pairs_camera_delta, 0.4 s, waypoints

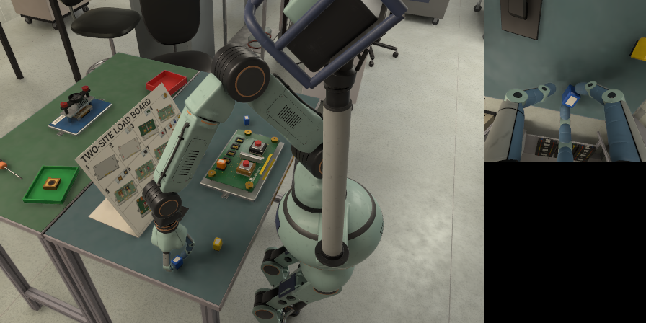R -192 270 1105, 0 73 68, 80 42 -44, 36, tips 0 -25 147, 23 13 147, -23 13 147. Base. Camera 987, 1 -73 -68

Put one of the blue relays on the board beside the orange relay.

grip=-11 thumb thumb_x=+0 thumb_y=+7 thumb_z=+0 index index_x=-4 index_y=-2 index_z=+0 middle middle_x=+4 middle_y=-2 middle_z=+0 | base forward=+0 left=+0 turn_left=+0.0
